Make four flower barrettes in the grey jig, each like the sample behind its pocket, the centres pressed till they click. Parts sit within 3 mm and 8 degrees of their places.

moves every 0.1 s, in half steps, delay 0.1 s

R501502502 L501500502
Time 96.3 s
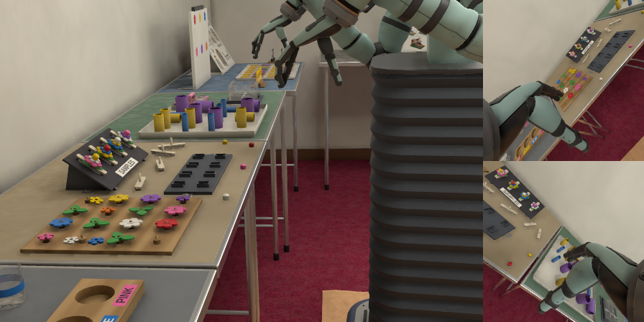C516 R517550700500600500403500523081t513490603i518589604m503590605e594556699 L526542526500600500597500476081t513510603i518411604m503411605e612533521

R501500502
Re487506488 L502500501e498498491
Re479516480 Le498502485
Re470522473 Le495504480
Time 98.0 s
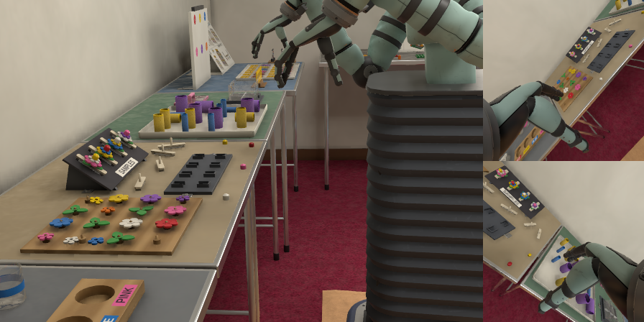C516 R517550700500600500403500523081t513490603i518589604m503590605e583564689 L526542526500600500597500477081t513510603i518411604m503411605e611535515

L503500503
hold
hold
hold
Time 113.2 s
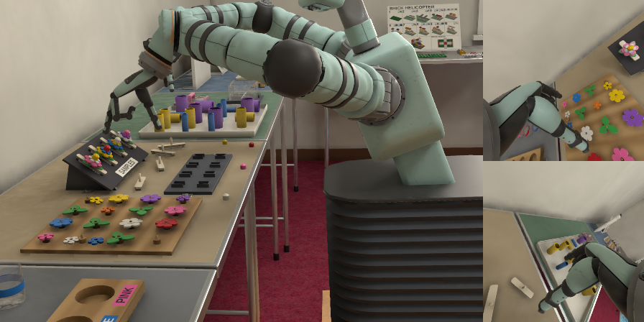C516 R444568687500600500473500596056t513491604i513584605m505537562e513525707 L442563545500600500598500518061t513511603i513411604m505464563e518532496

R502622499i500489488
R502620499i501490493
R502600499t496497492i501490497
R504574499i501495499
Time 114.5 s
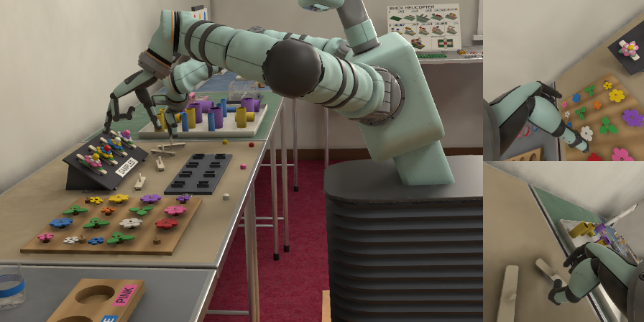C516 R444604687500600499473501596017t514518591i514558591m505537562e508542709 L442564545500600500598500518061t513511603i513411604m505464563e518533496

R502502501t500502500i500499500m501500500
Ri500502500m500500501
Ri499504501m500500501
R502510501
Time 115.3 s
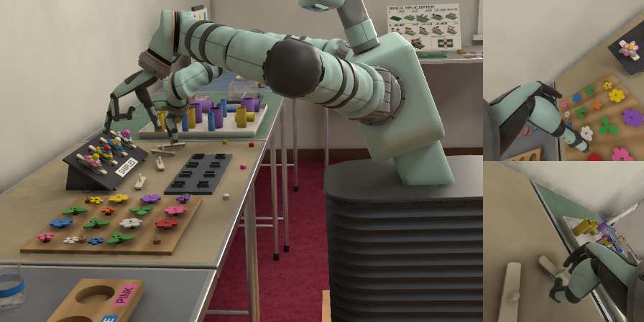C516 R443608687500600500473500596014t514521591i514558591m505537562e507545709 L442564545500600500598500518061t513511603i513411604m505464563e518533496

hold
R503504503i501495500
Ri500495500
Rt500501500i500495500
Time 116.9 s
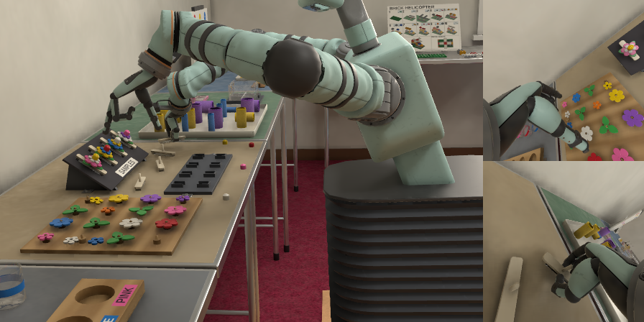C516 R444606686500600500462499593004t515527590i516549591m505537555e509544711 L442564545500600500598500518061t513511603i513411604m505464563e518533496

R522494473498444499500
R523500471499438498500m500501499
R523502471500438500500
R525502472500438500500
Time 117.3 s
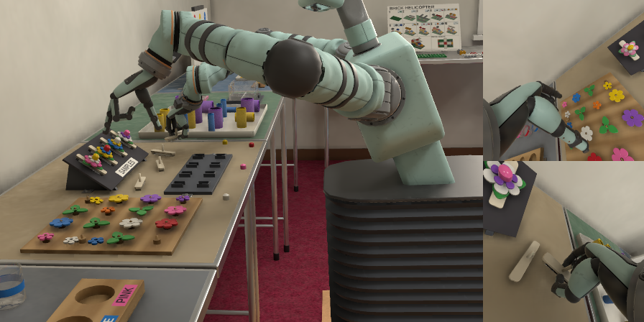C516 R449604680500600500427500568004t515527590i516549591m505537554e515545719 L442564545500600500598500518061t513511603i513411604m505464563e518533496

R525502470498438499500
R523502471498438499500
R523502471498438499500
R523502469498438499500
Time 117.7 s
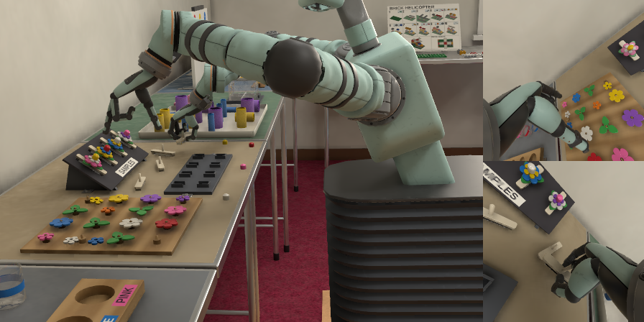C516 R453604673500600501404500527004t515527590i516549591m505538553e521548726 L442564545500600500598500518061t513511603i513411604m505464563e518533496

R523502469498438499500
R523502471498438499500
R523502471498438499500
R523502471498438499500
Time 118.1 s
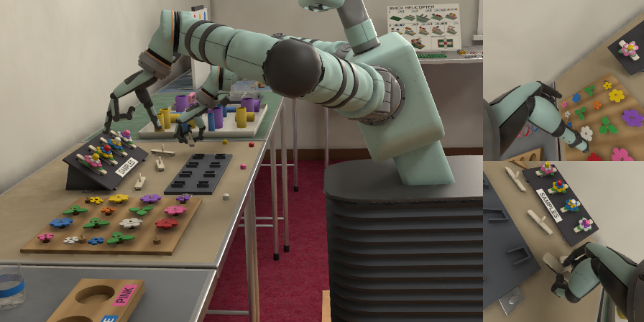C516 R458604666500600501402500479004t515527590i516549591m505538553e525550731 L442564545500600500598500518061t513511603i513411604m505464563e518533496

R523502469499438498500
R523502469499438498500
R521502469498438499500
R523504469498438499500
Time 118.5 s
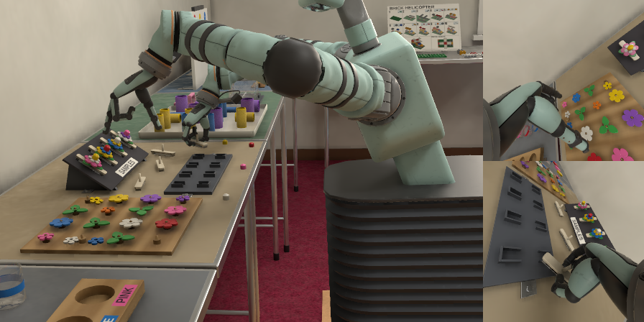C516 R463604659500600501423500436004t515527590i516549591m505538553e526551732 L442564545500600500598500518061t513511603i513411604m505464563e517533496

R523504469500438500500
R523506471500440500500
R520506474499446498500
R517508478499456498500
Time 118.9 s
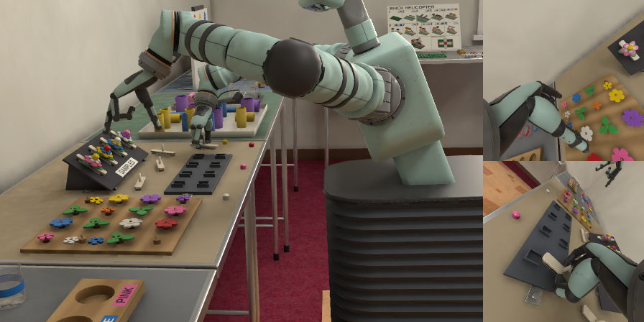C516 R468604652499600501461500408004t515527590i516549591m505538553e523555729 L442564545500600500598500518061t513511603i513411604m505464563e517533496

R513510485500468500500
R508508492500480500500
hold
hold
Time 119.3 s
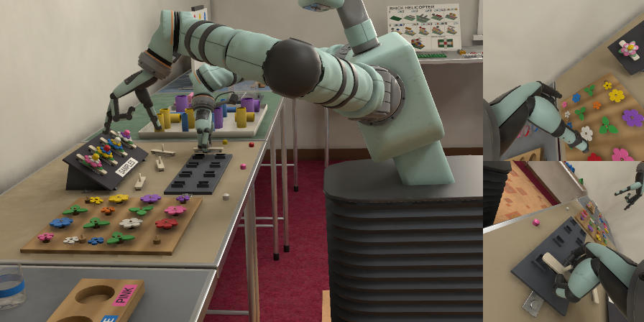C516 R470606649500600500486500401004t515527590i516549591m505538553e520559726 L442564545500600500598500518061t513511603i513411604m505464563e518533496

hold
R504506501504506501500
R506512502508510500500
R506514502515506498500
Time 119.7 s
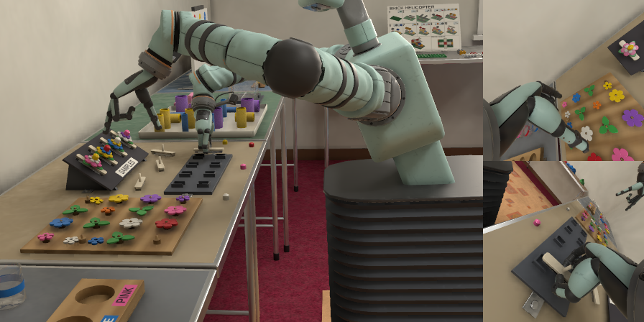C516 R470606649500600501485501401004t515527590i516549591m505538553e520559726 L442564545500600500598500518061t513511603i513411604m505464563e518533496

R503514503519502497500
R501512502513500499500
R502508501
R502506499498500501500
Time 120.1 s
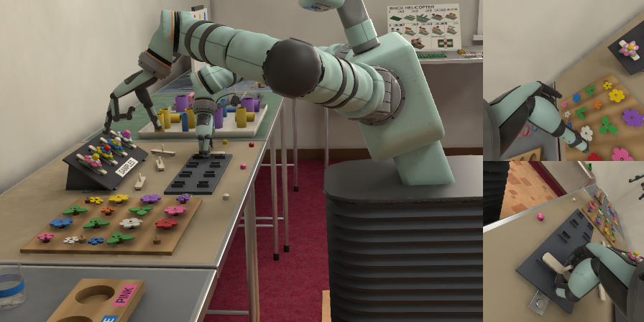C516 R471609649502599512482512402004t515527590i516550591m505538553e518557724 L442564545500600500598500518061t513511603i513411604m505464563e518533496

R501504496494500500500
R501502498485500502500
R502502501478500504500
R503502503482500503500
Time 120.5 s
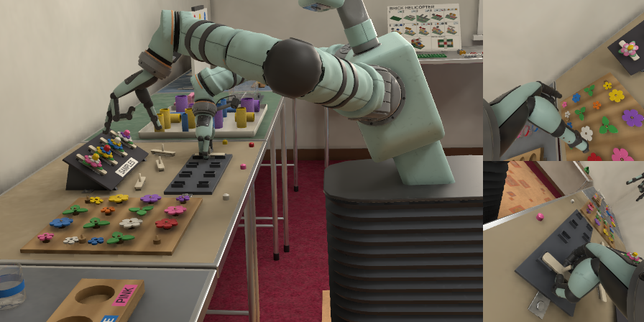C516 R471610649501600506482506402004t515526590i516549591m505538553e519559725 L442564545500600500598500518061t513511603i513411604m505464563e517533496

R501502502489500501500
hold
R502502501
hold
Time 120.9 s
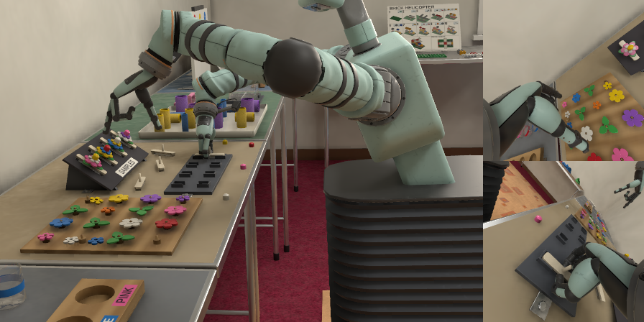C516 R470610649499600497482497402004t515526590i516549591m505538553e521562727 L442564545500600500598500518061t513511603i513411604m505464563e518533496

hold
Rt501506498i501495498
R502500501t500499500i500499500
Ri500501500
Rt500498500
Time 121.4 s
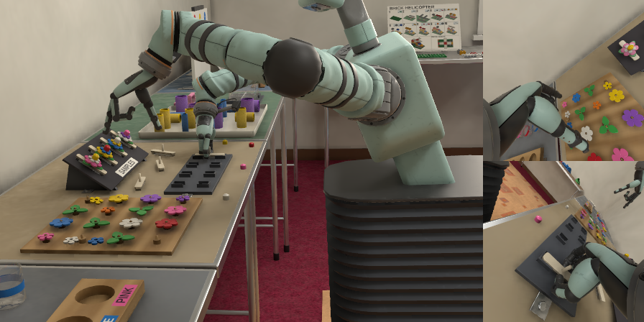C516 R471610649500600497482497402006t515525591i516550592m505538553e521562727 L442564545500600500598500518061t513511603i513411604m505464563e518533496

Ri500502499
Rt500497500i500502500
Rt499495501i499506500m500499503
R502500501t499497500m500499506
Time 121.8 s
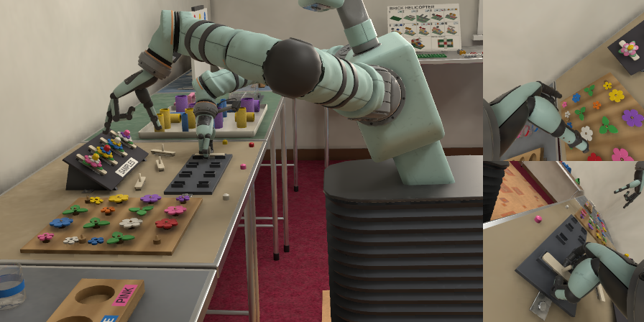C516 R471610649499600497482497402010t515523590i516553591m505538553e521562727 L442564545500600500598500518061t513511603i513411604m505464563e517533496

R502496501t499500500m500499506
R502490501i499501500m500500505
R504478501t500501500m500500504
R499472502t500499500i499501500
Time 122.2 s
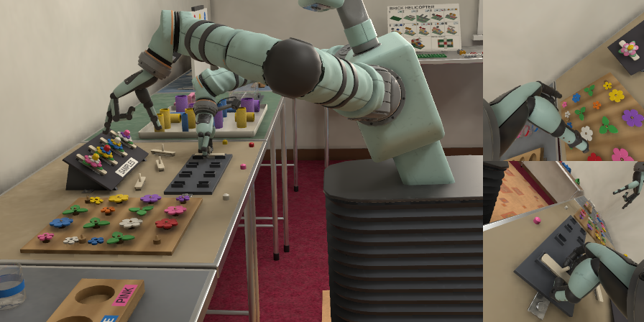C516 R471608649500600497482497402013t514521591i515557591m505536560e521561727 L442564545500600500598500518061t513511603i513411604m505464563e518533496

R482478512500506500500
R461488527500514500500
R433494546502524499500e488490490
R409498560502532499500e480490484
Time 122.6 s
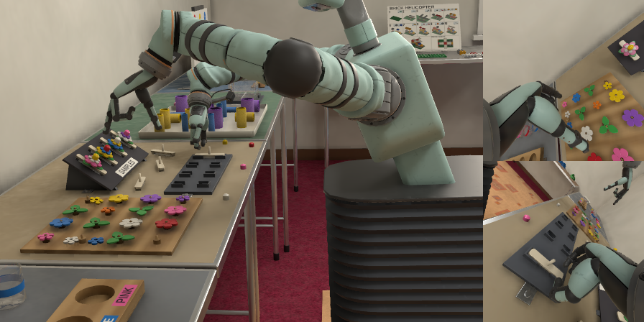C516 R464604653500600497475497403014t514520591i514558591m505536562e521559727 L442564545500600500598500518061t513511603i513411604m505464563e518533496

R399502565504534499500
R403502564504534499500
R425500552504526501500
R450500536503518503500
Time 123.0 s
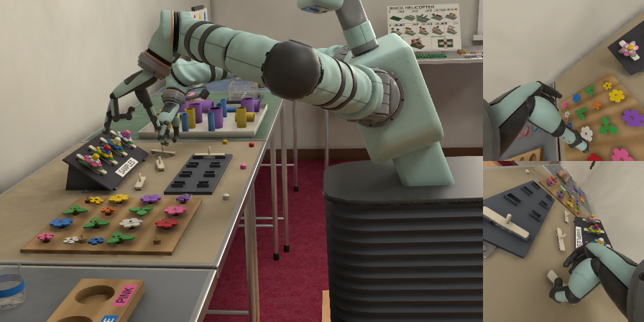C516 R442604667502600499452500412014t514520591i514558591m505536562e517558723 L442564545500600500598500518061t513511603i513411604m505464563e517533496

R476500518503510503500 L504500501
R495502505
hold
hold
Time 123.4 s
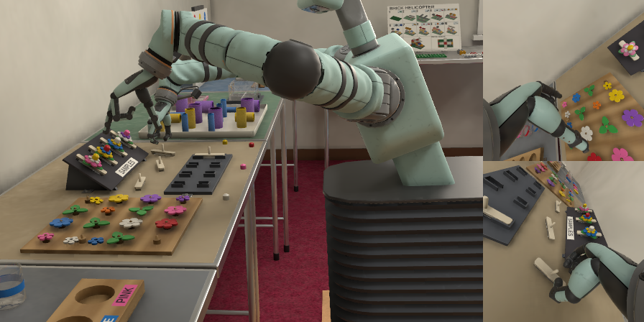C516 R437603670501600501447501415014t514520591i514558591m505536562e514558721 L442564545500600500598500518061t513511603i513411604m505464563e517533496

R502518499
R501534498
R501538498
R502532499t500503500i500497500
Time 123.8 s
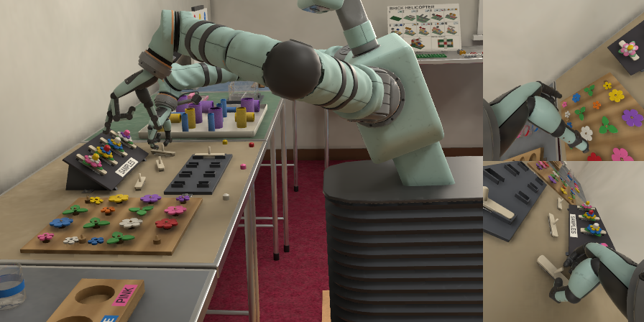C516 R437608670501600501447501415014t514520591i514558591m505536562e514560720 L442564545500600500598500518061t513511603i513411604m505464563e517533496

R502518499t501505500i501495500
R502508499
Ri501495500
Rt500502500i500495500
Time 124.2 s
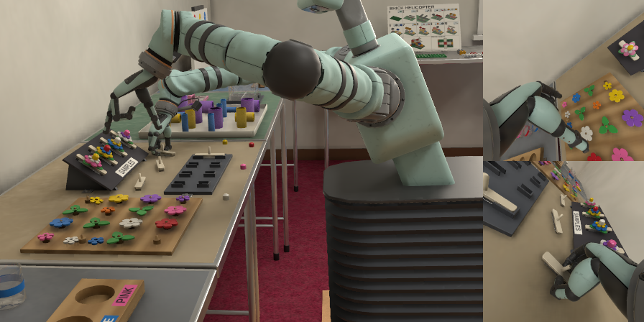C516 R437612670501600501447501415008t515525591i515554591m505536562e514563720 L442563545500600500598500518061t513511603i513411604m505464563e517533496

Rt500502500i500495500
Rt500500499i500499499
Rt500504497i501495497m500500498
Rt501509495i502491495m500500497
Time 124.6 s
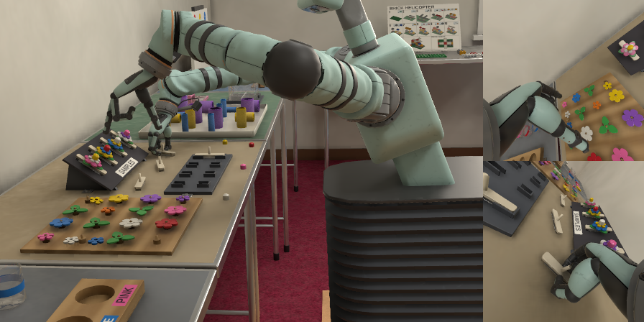C516 R437612670501600501447501415006t515525591i515551592m505536562e514563720 L442564545500600500598500518061t513511603i513411604m505464563e517533496

Rt501510495i502491495
R502498501t501511496i502490495m500500497
R502492501
R505486497m500500497
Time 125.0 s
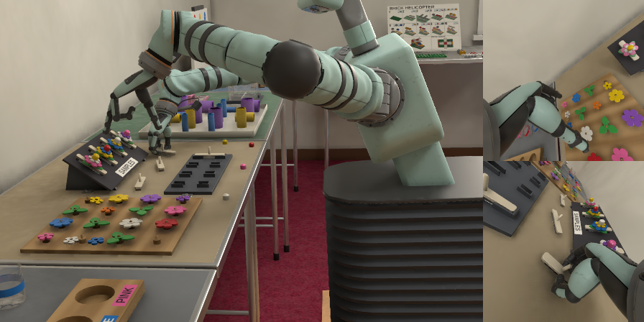C516 R437611670501600501447501415004t514527590i516549591m505536558e514563720 L442564545500600500598500518061t513511603i513411604m505464563e517533496

R512476487499496502500i501490495
R522470473499492502500
R537474456500486500500m500500498e497480497
R550482439500482500500e495482495
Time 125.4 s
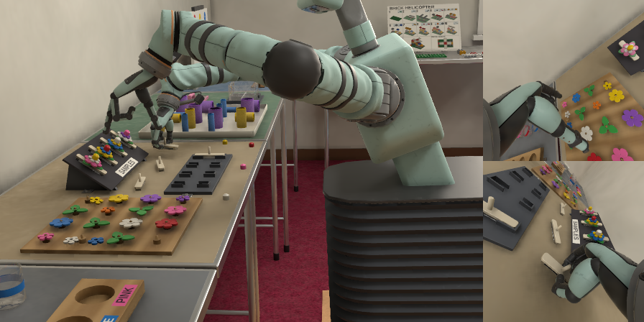C516 R440606665500600501451501413004t514527590i516549591m505536556e515560721 L442564545500600500598500518061t513511603i513411604m505464563e517533496

R558492427498478499500e494492492
R564496420498474499500t502511495m500501498
R567502417499474498500
R566504419501474498500
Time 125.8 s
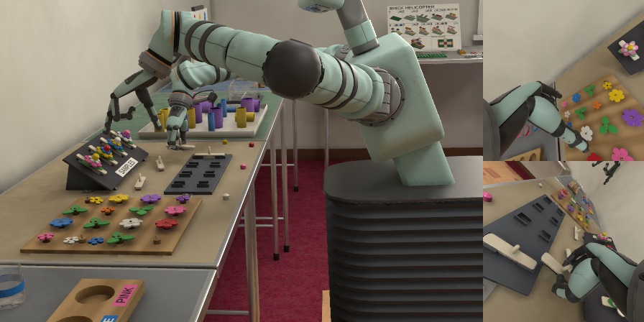C516 R453603649499600501467500406004t514527590i516549591m506537554e514557720 L442564545500600500598500518061t513511603i513411604m505464563e517533496

R561506424500476500500
R554508434498480499500
R543508450498484499500
R528508466498488499500
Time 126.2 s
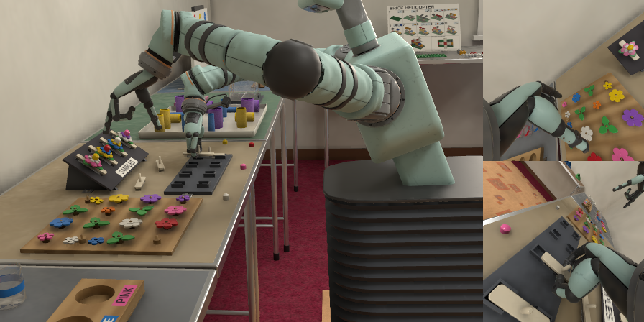C516 R465605633500600501483501402004t515527590i516549591m506538553e511558715 L442564545500600500598500518061t513511603i513411604m505464563e517533496

R515506483
hold
hold
hold
R501506502503506497500
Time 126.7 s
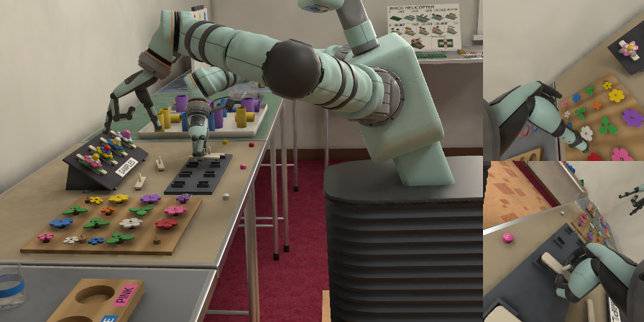C516 R468606629500600500486500401004t515527590i516549591m506538553e509559713 L442564545500600500598500518061t513511603i513411604m505464563e517533496

R501512502507510496500
R501514502513508497500
R501514502518504497500
R501512502513500497500
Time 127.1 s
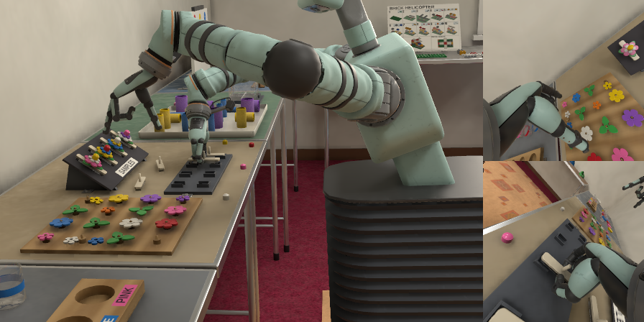C516 R468608630502600506482506402004t515527590i516549591m506538553e508558712 L442564545500600500598500518061t513511603i513411604m505464563e517533496

R504510501
R502504499498500501500
R502502499493500502500
R502502501484500504500
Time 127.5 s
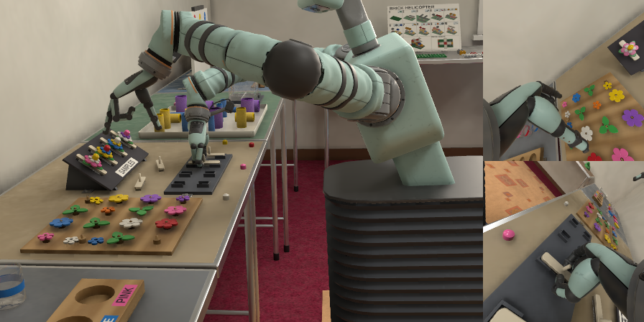C516 R468609630503599511481511402004t515527590i516549591m506538553e507557710 L442564545500600500598500518061t513511603i513411604m505464563e517533496

R502502501478500504500
R501502502482500503500
R501502502489500501500
R504502501
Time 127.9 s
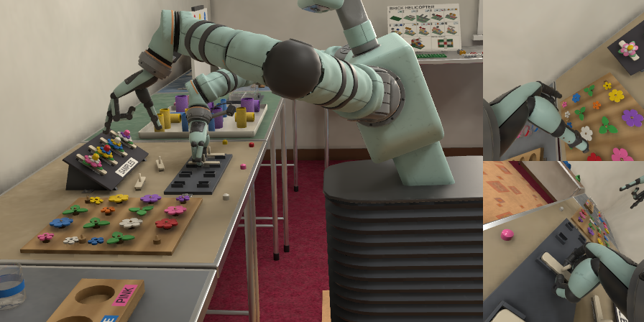C516 R468610630501600498481498402004t515527590i516549591m506538553e510562714 L442564545500600500598500518061t513511603i513411604m505464563e517533496

hold
hold
Rt502508497i501492496
R502500501t500503499i500497499
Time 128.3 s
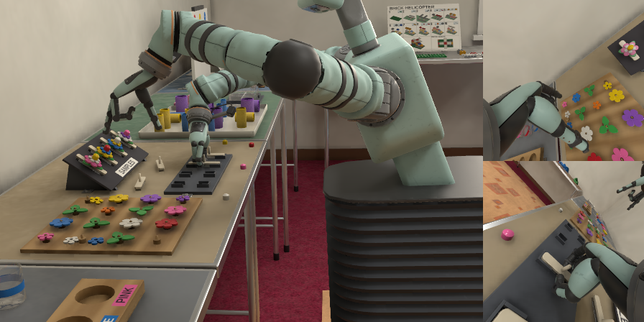C516 R468610629501600496481497402004t515527590i515549591m506538553e510563715 L442564545500600500598500518061t513511603i513411604m505464563e517533496

Rt500499500i500501500
Rt500499500
Rt500498500i500502500
Rt500497500i500502499
Rt500495501i500506500m500500501
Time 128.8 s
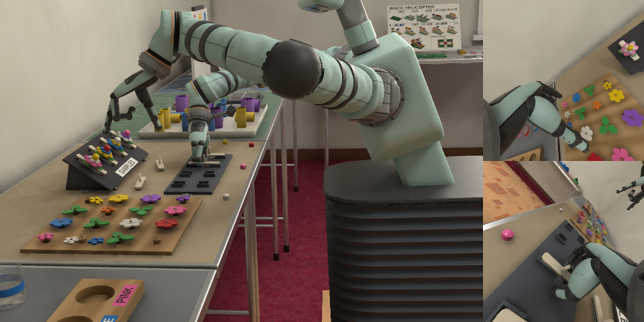C516 R468610629501600496481497402008t515524590i515552592m506538553e510563715 L442564545500600500598500518061t513511603i513411604m505464563e517533496

R502500501t499497500i499505500m500499505
R502496501t500499500m500499506
R502490501m500499506
R504480501t500501500m500500504
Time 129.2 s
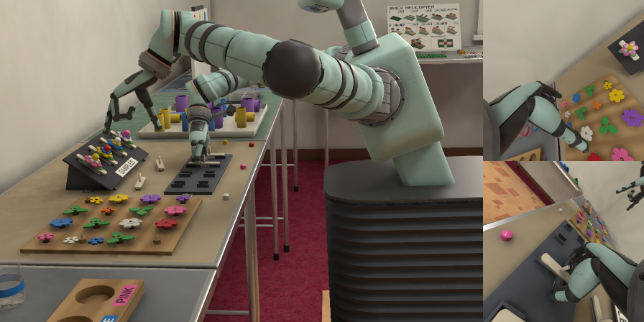C516 R468609629501600496481497402013t514521591i514557592m506536558e510562715 L442564545500600500598500518061t513511603i513411604m505464563e517533496

R501470502498502499500t500499500i500501500m500500503
R495466505500508500500e498472499
R488470507500518500500e498468499
R479478509500530500500
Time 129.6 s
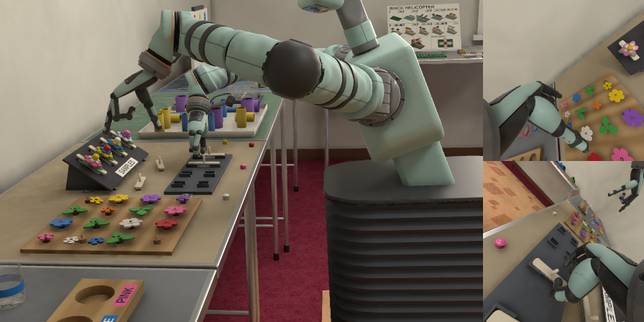C516 R467602630501600496477497403014t514520591i514558592m505536562e510558715 L442564545500600500598500518061t513511603i513411604m505464563e517533496

R468486512502542501500
R460494516502550499500
R458498517502554499500
R456500517502556501500
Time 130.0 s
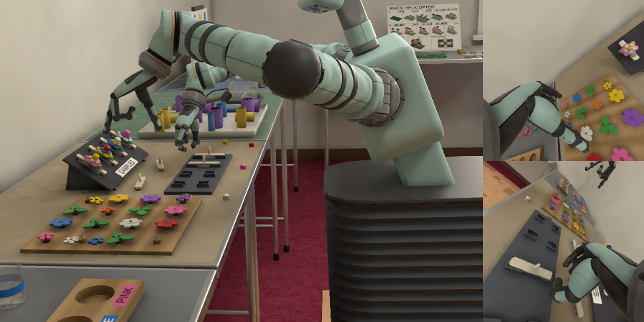C516 R459599633501600497446498416014t514520591i514558592m505536562e511552715 L442564545500600500598500518061t513511603i513411604m505464563e517533496

R456502517502558501500
R456504517504558501500
R458506517504556501500
R460510516502552501500
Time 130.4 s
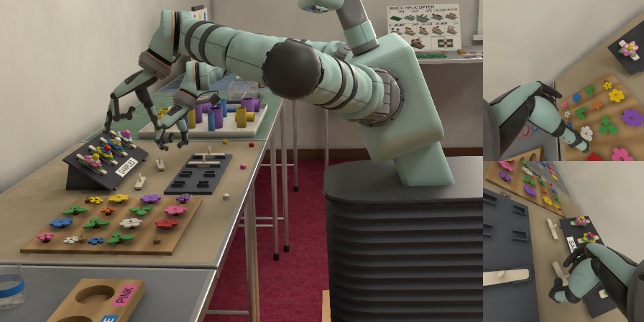C516 R448600636501600499415500447014t514520591i514558592m505536562e509547712 L442564545500600500598500518061t513511603i513411604m505464563e517533496

R465514513502546501500
R475516509501534502500
R483516508501522502500
R495510505502512501500
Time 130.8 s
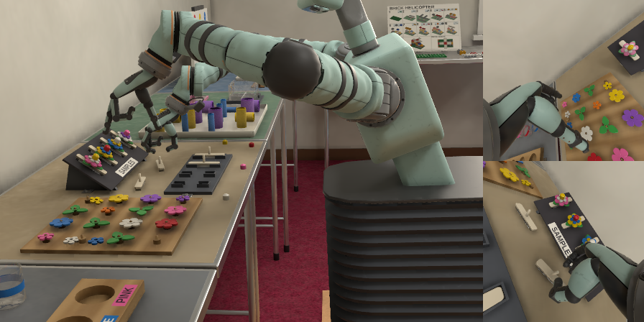C516 R441603639500600499403500475014t514520591i514558592m505536562e506546707 L442564545500600500598500518061t513511603i513411604m505464563e517533496

R501504502
hold
hold
R502520501
R500536500
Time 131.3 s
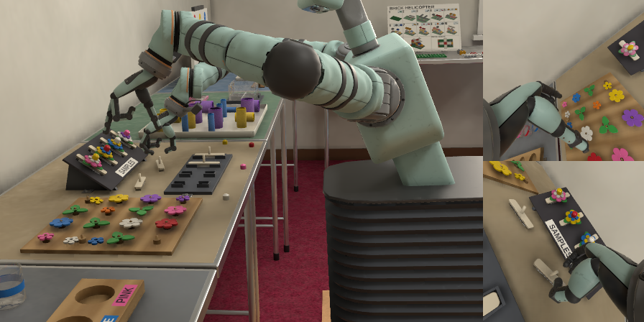C516 R440603639500600500402500479014t514520591i514558592m505536562e505547705 L442564545500600500598500518061t513511603i513411604m505464563e517533496

R500538500
R501532502t500503500i500497500
R501518502t500505500i500495500
R500506500
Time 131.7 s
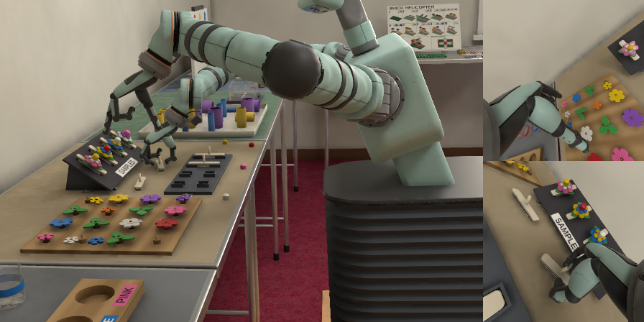C516 R440611639501600500402501478014t514521591i514557592m505536562e504551705 L442564545500600500598500518061t513511603i513411604m505464563e517533496

Ri501495500
Rt501502500i501495500
Rt500502500i500495500
Rt500499499i500498499
